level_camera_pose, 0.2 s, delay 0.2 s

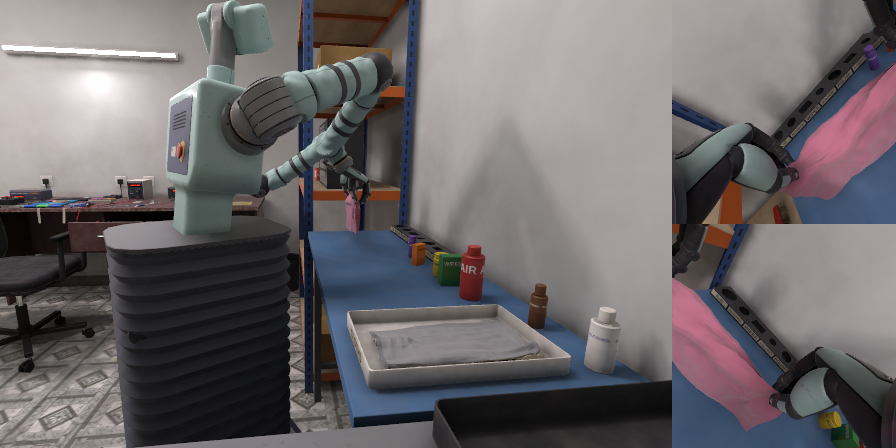R 75 143 1133, 0 100 0, 99 0 13, 0, tips 13 34 104, 17 46 105, 4 45 105. L 51 141 1326, 0 100 1, -99 0 -14, 0, tips 14 -35 103, 17 -48 105, 3 -48 105. Base. Camera 308, 0 19 98, 100 -1 0
R519536533500600500599500513000t500500500i500500500m500500500 L513535581500600501401500486000t500500500i500500500m500500500 B500500500

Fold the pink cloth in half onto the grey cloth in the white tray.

Rt501511496i500491497m499496498 Lt500497499i500502499
